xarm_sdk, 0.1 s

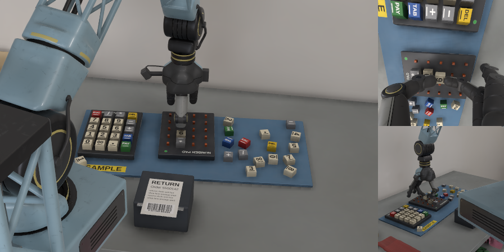R 703 20 58, -2 0 -100, 92 39 -2, 15, tips 0 -22 159, 30 99 175, 0 17 160, -30 105 172. Camera -520 -524 998, 75 32 -58, 41 -91 3
arm.set_servo_cartesian([702.7, 19.9, 58.4, -178.8, -0.3, 113.2])
arm.set_gripper_position(83)
arm.move_thumb(0.0, -21.6, 158.6)
arm.move_index(30.3, 98.8, 174.9)
arm.move_middle(0.0, 16.6, 160.4)
arm.move_ring(-30.3, 104.9, 172.1)

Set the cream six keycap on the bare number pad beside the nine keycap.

arm.set_servo_cartesian([703.3, 18.6, 48.3, -178.8, -0.3, 113.2])
arm.set_gripper_position(1)
arm.move_thumb(0.0, -11.8, 153.3)
arm.move_index(30.3, 97.3, 175.7)
arm.move_middle(0.0, 2.5, 152.1)
arm.move_ring(-30.3, 104.8, 172.2)
